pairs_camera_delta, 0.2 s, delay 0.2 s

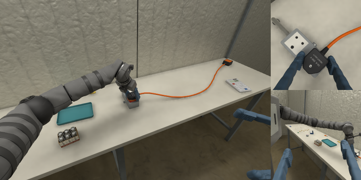R 257 116 311, -97 -8 25, 21 -79 58, 124. L -17 33 806, 22 49 85, 86 31 -40, 57. Camera 590, 0 -79 -61

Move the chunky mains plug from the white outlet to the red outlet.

R: position x=+0 y=+0 z=+1 | L: position x=-1 y=+22 z=+15 rotation rx=-0.8 ry=-0.2 rz=+0.3 grip=-10
